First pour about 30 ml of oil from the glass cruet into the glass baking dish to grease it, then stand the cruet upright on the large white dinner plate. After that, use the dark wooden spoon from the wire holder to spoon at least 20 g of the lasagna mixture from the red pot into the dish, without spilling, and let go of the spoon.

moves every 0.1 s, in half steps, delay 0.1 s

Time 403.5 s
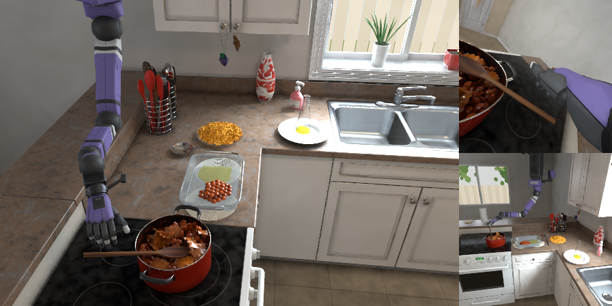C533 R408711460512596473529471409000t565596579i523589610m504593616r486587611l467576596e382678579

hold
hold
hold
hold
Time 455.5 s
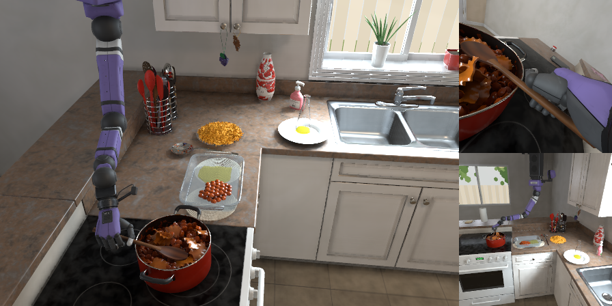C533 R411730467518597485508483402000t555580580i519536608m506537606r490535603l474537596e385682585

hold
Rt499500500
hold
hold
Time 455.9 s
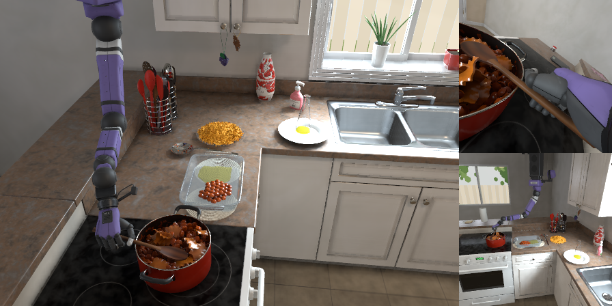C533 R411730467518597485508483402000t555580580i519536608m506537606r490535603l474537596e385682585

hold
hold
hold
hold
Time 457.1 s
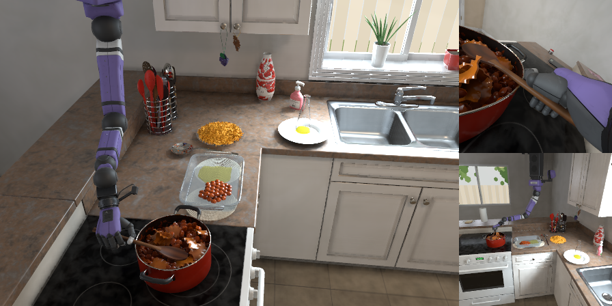C533 R411731468520596478506477403000t556580580i519536608m506537606r490535603l474537596e385684589

R501504504490502498500
R503506505490502498500
R502506507490502498500
R500508506491502496500
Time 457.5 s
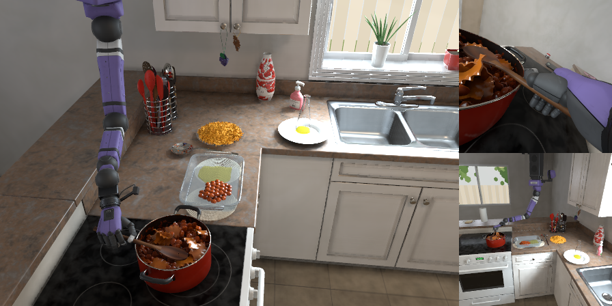C533 R411731469522593471505469405000t556580580i519536608m506537606r490535603l474537596e385686592

Rt499500500
R500502500
R502500500498500500500t499500499
hold
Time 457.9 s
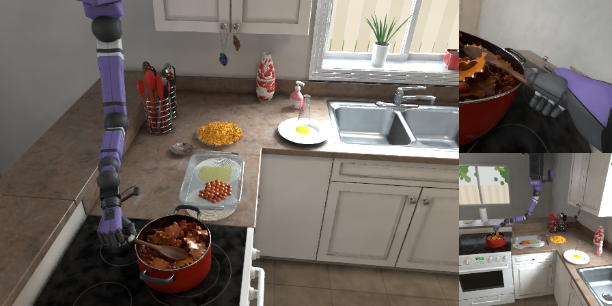C533 R411732470524591467503465406000t555580580i519536608m506537606r490535603l474537596e384687595

Rt499500499
Rt499500499
Rt499500499
hold
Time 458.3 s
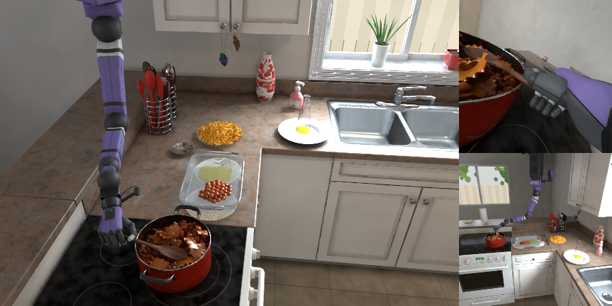C533 R412732470524591466503465406000t554580578i519536608m506537606r490535603l474537596e384687595

Rt501500502
hold
hold
hold
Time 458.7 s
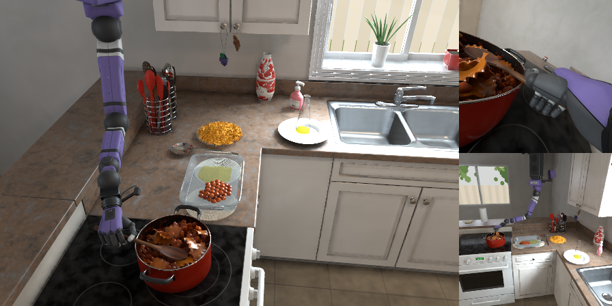C533 R412732470524591466503465406000t554580579i519536608m506537606r490535603l474537596e384687595

hold
hold
Rt501500500
hold
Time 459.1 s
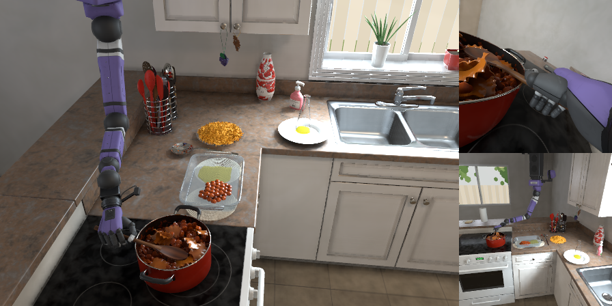C533 R412732470524591466503465406000t554580580i519536608m506537606r490535603l474537596e384687595

Rt501500499
Rt500500499
hold
hold
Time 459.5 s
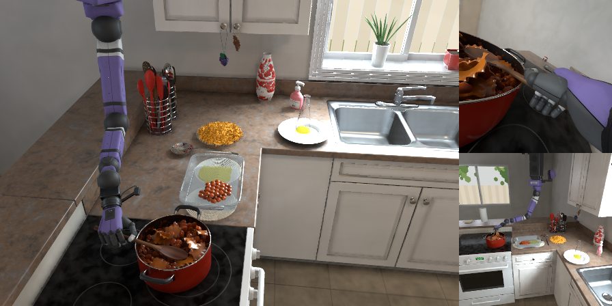C533 R412732470524591466503465406000t555580579i519536608m506537606r490535603l474537596e384687595

hold
hold
hold
hold
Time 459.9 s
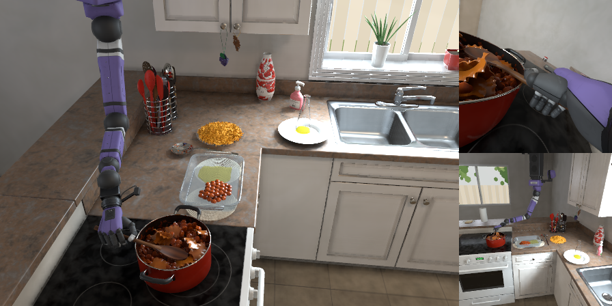C533 R412732470524591466503465406000t555580579i519536608m506537606r490535603l474537596e384687595

hold
Rt499500500
hold
hold
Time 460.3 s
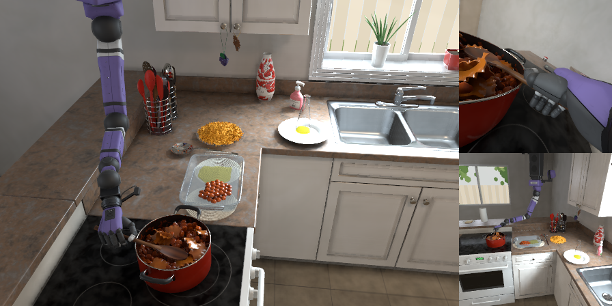C533 R412732470524591466503465406000t555580579i519536608m506537606r490535603l474537596e384687595

hold
Rt499500499
hold
hold
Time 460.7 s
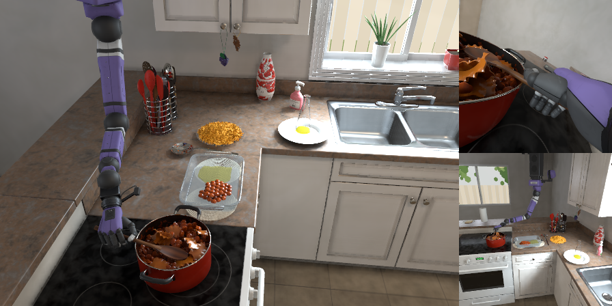C533 R412732470524591466503465406000t554580579i519536608m506537606r490535603l474537596e384687595

Rt501500501
hold
hold
hold
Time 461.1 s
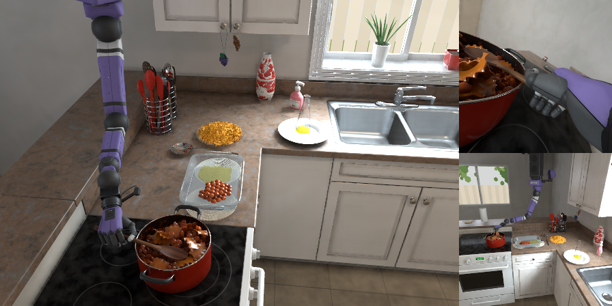C533 R412732470524591466503465406000t554580579i519536608m506537606r490535603l474537596e384687595

hold
hold
hold
hold
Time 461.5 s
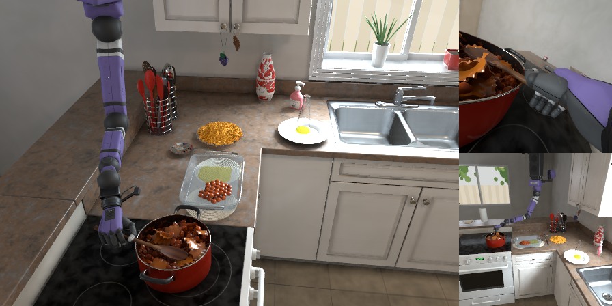C533 R412732470524591466503465406000t555580579i519536608m506537606r490535603l474537596e384687595

hold
hold
hold
hold
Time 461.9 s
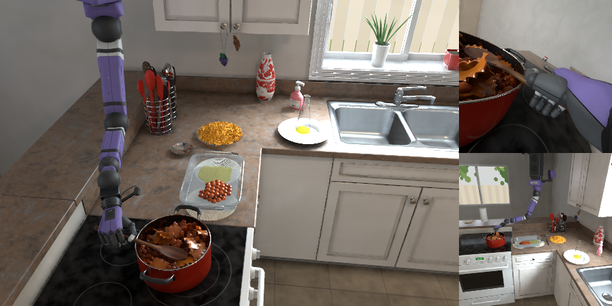C533 R412732470524591466503465406000t555580579i519536608m506537606r490535603l474537596e384687595

Ri500498497m500498497r501498497l501497497
Ri500500498m500492490r501493492l502496496
Rm500491488r501494492l501497496
Ri500500498m500493490r501495493l501498497
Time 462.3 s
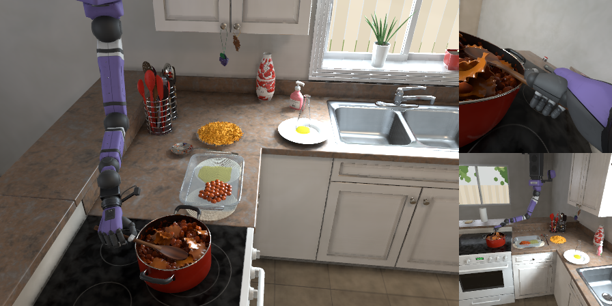C533 R412732470524591466503465406000t555580579i519535606m506534602r491532599l475534594e384687595

Ri500499497m500496492r501498494
Ri500498496m500498494r500499495
Ri500498496m500499495r500499495
Rt500500499i500498496m500500495r500499495
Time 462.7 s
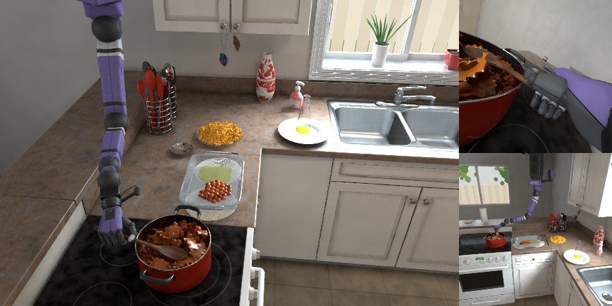C533 R412732470524591466503465406000t555580579i519535603m506527590r492527590l476532591e384687595

Ri500498496m500500495r500500495
Rt499500499i500498496m500501495
Rt499500499i500499496m500501495
Ri500499496m500501495
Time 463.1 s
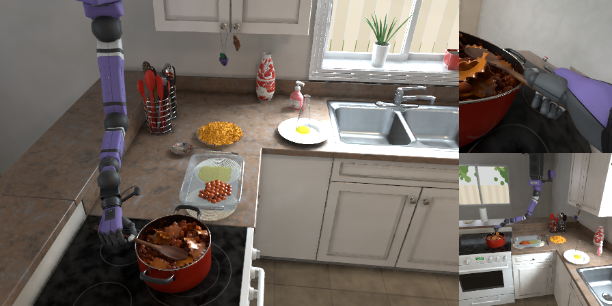C533 R412732470524591466503465406000t554580579i519532598m506527584r491527584l476532591e384687595

Rt501500502i500499496m500501495
Ri499499495m500501495
Ri499499495m500501495
Ri500499495
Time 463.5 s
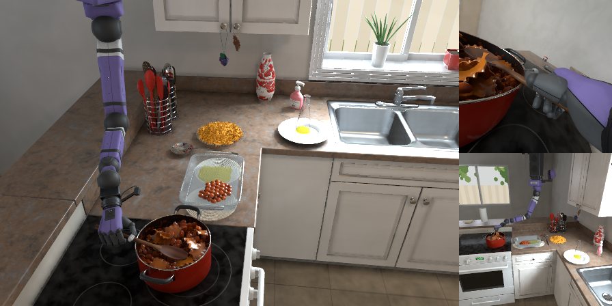C533 R412732470524591466503465406000t555580580i519531592m506528577r491527584l476532591e384687595

Ri500499495
Ri500500495
Rt500500499i500500496
Ri500500496
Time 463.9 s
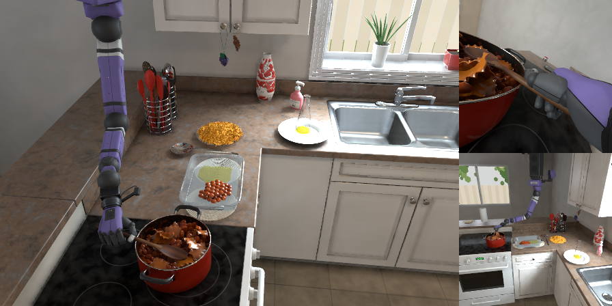C533 R412732470524591466503465406000t555580580i519530586m506529574r491527584l476532591e384687595

Ri500500495
hold
Ri500501496
Ri500501496
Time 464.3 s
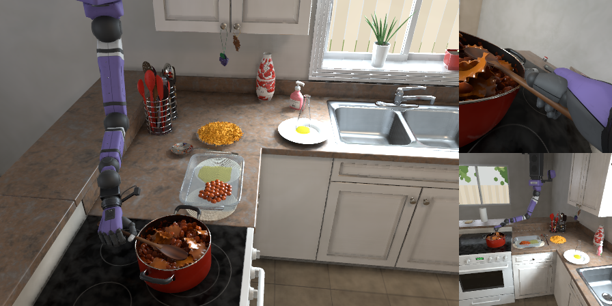C533 R412732470524591466503465406000t555580579i519530580m506529574r491527584l476532591e384687595

Ri500501495
Ri500501495
Ri501501495
Ri501501495
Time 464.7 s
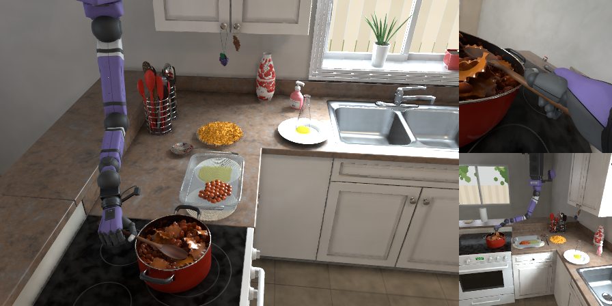C533 R412732470524591466503465406000t555580579i519531575m506529574r491527584l476532591e384687595

Rt499500498i501500494
Rt503496499
Rt506493500i499499497
Rt507491501i499499499
